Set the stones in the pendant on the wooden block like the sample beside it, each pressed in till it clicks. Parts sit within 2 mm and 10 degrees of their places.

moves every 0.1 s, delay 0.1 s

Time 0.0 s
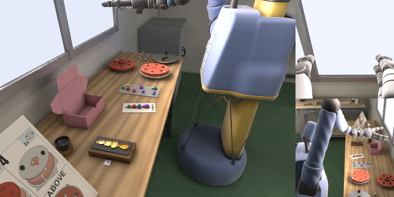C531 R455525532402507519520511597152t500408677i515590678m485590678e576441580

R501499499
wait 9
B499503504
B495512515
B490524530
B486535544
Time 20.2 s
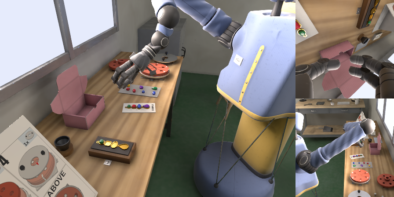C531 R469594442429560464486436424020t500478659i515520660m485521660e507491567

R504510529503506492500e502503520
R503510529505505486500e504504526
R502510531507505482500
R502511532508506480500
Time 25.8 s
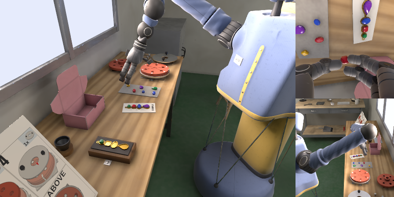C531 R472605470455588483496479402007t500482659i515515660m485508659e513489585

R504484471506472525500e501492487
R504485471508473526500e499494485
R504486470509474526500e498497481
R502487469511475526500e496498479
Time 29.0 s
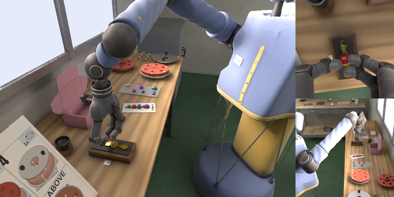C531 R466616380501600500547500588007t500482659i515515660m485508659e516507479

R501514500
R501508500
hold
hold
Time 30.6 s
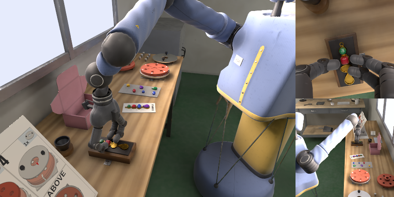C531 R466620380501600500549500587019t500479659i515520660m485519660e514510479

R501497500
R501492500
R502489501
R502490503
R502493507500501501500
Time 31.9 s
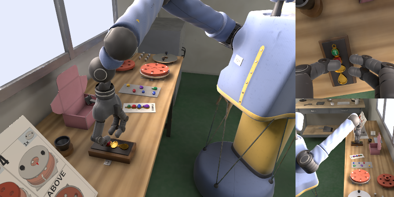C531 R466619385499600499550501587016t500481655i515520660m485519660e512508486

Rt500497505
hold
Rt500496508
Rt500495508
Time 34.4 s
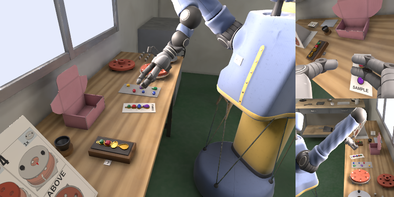C531 R493598446437571467485530594029t500473659i515525660m485525660e522471558

R511513528521494484500
R511514528520493483500
R511515528519492481500e496507513
R511516529518492480500e494508510
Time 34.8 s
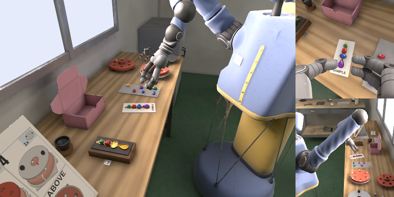C531 R498605460458590485480506598029t500473659i515525660m485525660e522472565

R511517530517493480500e491510506
R510518530515494480500e488513504
R510519530512495482500e488514504
R510520528509497486500e489514505
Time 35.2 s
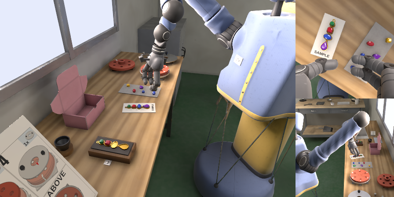C531 R503613473485599504469492595029t500473659i515525660m485525660e518476567

R508518522505499491500e491513507
R506513515
R504505507501500499500
hold
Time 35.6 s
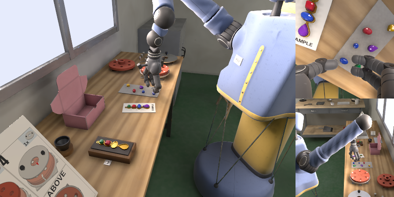C531 R506620482496599509466490594029t500473659i515525660m485525660e516480569

hold
R501499499
R501502499
R500508498499501499500e491512503
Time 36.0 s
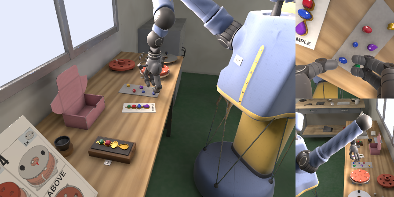C531 R506621482496599510466489594029t500473659i515525660m485525660e516480569

R500513498e483524507
R500515499e480528508
R500513499
hold
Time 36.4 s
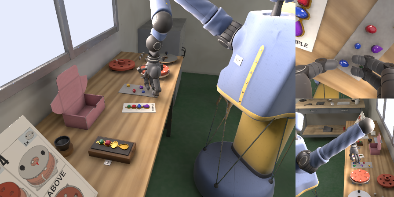C531 R506627482498600509467491594029t500473659i515525660m485525660e509489570

hold
R502498499
hold
Rt500505500i500495500m500495500
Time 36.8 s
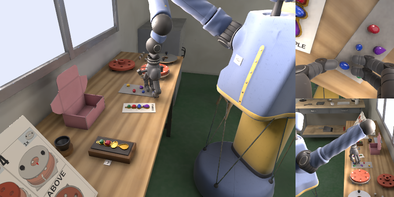C531 R506627482497600509467491594029t500473659i515525660m485525660e509489570

R501500500
R502500500i500495500m500495500
R502500500t500503500i500495500m500495500
R501500500t500503500i500495500m500495500
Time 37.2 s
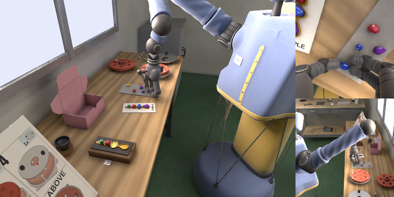C531 R506628482497600509467491594019t500478659i515519660m485520660e509489570

Rt500499500i500495500m500500501
Rt500498500i500494500
Ri500494500
Ri500494500
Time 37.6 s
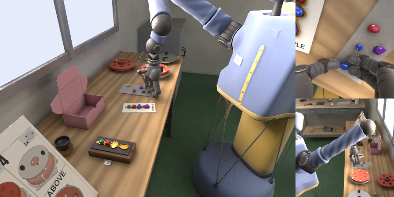C531 R506628482497600509467491594016t500477659i515512661m485519661e509489570

Ri500494500
Rt500503499i500500499m500498499
Rt500505498i500500498m500497498
hold
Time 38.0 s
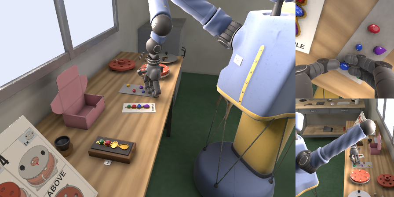C531 R506628482497600509467491594013t500478658i515509659m485519660e509489570

Rt500504499i500499499m500496499
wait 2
R501491499
R501482497499501501500
R500471490498503503500
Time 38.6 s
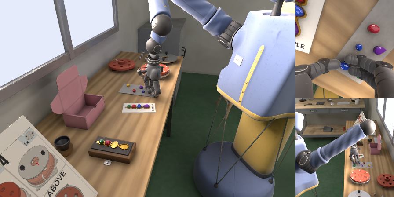C531 R506626482497600509467491594012t500479659i515508659m485519661e510488571

R499464482496506506500
R498463475491513511500e514483506
R497466471486520514500e514485508
R497469470482526515500
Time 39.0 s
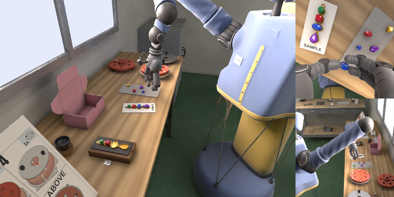C531 R504612473486599500482497598012t500479659i515508659m485519661e516480573

R497473469480530513500
R496476468477531511500
R496477468474531509500e501499502
R496478469471530507500e500501502
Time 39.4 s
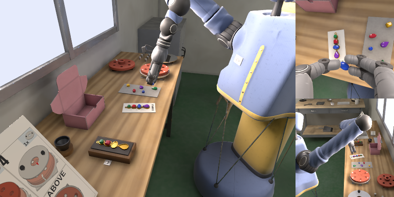C531 R502601460464592481523528593012t500479659i515508659m485519661e518478573

R497480469470528506500e498503499
R496482468469526504500e494507496
R495483468467525501500e492508493
R494485468467523498500e489510491
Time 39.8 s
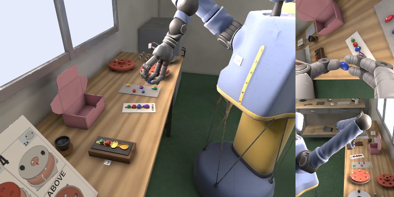C531 R499592446447576462552565556012t500479659i515508659m485519661e517478570

R494487467468521496500e487512487
R493489467472520491500e488513487
R492492466478519485500e488512488
R490496464483520476500e488513485
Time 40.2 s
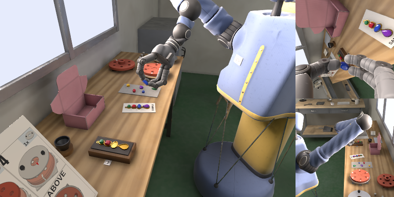C531 R495586431440563450570572506012t500479659i515508659m485519661e513482563

R487500461486523470500e486515481
R485505460489525467500m500494497e485518473
R484509461493527467500
R484512462496528469500
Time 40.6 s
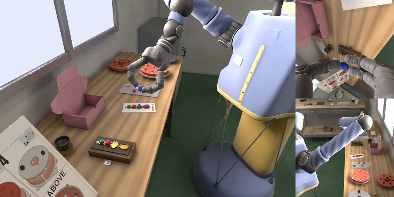C531 R489588415454578457588533466012t500479659i515508659m485519661e507488551

R484515464498530470500
R484516465500531472500
R484517466503531474500e491526445
R484519466506528477500e497525436
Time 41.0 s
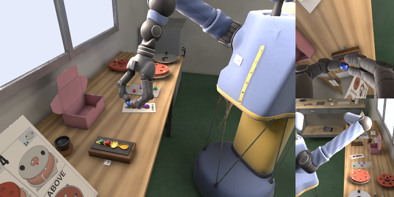C531 R482596400476593471570496429012t500479659i515508659m485519661e502498529

R484520465509525479500e502526430
R484522465510520483500e507527425
R484523467509514487500e512526427
R488521474506508493500e514517444
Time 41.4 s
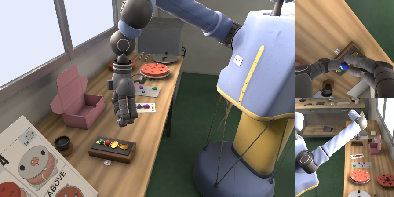C531 R475605386499599489539490409012t500479659i515508659m485519661e505509499

R492515483502504498500e512506465
R497506492e506502484
R499501499500500501500e502502494
hold
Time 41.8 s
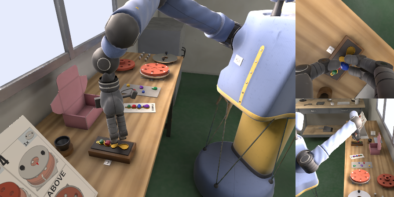C531 R472611380503600492534492406012t500479659i515508659m485519661e508510490

hold
hold
hold
R502505499500502500500
R502511499500503500500
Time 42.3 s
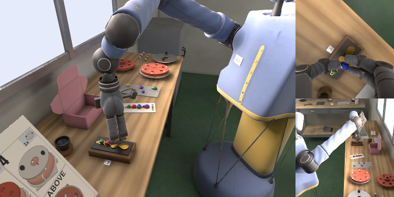C531 R472611380503600492534492406012t500479659i515508659m485519661e508510490

R501516500500503500500
R501517500500503500500
R502513500500502500500
R502507500
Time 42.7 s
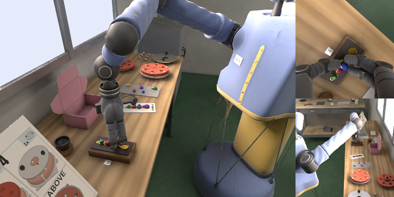C531 R472619380503600492529492405012t500479659i515508659m485519661e506515490

R502502500
Ri500499500
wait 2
Rt500502499m500497499
Rt500500501i500501500m500499500
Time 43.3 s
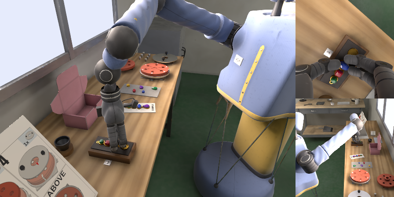C531 R472620380503600492529492405011t500479659i515507659m485519661e505515491

Rt500498500i500502500m500502500
Rt500497500i500504500m500503500
Rt500495500i500505500m500505500
Rt500494500i500510501m500506500
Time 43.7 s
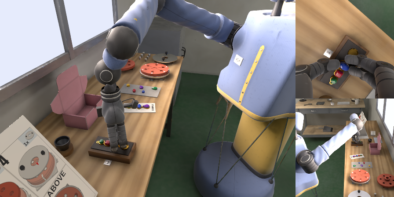C531 R472620380503600492529492405017t500477659i515511659m485522661e505515491

Rt500496500i500511501m500502500
R501499499t500501500i500509501m500499500
hold
hold
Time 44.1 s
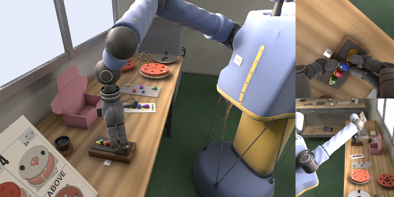C531 R472620380503600492529492405025t500475659i515522660m485524660e505516490

R501497500i500501500
R501493500501500501500
R501490498503500501500e511493486
R502491495504500501500e516491477
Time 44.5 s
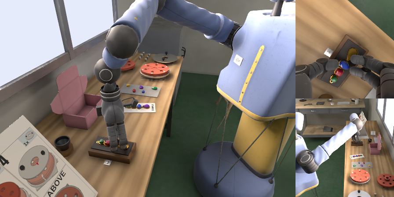C531 R472618380502600494529493405025t500475659i515522660m485523660e507513489

R502494491505500502500e520492471
R501496486504500502500e522496466
R501499486503500502500
R500502490
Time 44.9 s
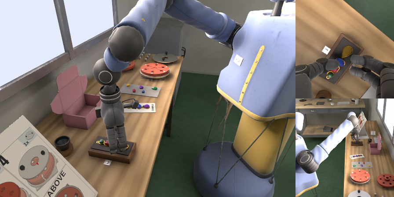C531 R472617375500600500529499404025t500475659i515522660m485523660e515511477

R500505496
R500509499500500500500
R501511500
R502515500
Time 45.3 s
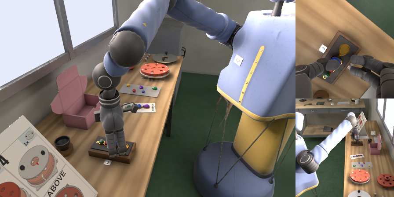C531 R472619374500600500529500404023t500478655i515522660m485523660e516512475

R502516499t500497504
Rt500496506
Rt500495508
Rt500494509
